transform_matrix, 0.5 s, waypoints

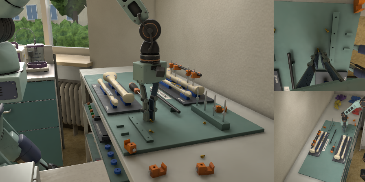R 490 -194 33, 0 0 -100, -97 -26 0, 10. Base. Camera 190 -914 357, 32 90 -29, 94 -34 0
matrix: 0.260 -0.966 -0.003 0.490 -0.966 -0.260 0.003 -0.194 -0.004 0.003 -1.000 0.033; gripper: 0.010
base: 0.000 0.000 0.000

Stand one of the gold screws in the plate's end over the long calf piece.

matrix: 0.277 -0.961 0.005 0.490 -0.961 -0.277 0.000 -0.193 0.001 -0.005 -1.000 0.055; gripper: 0.008
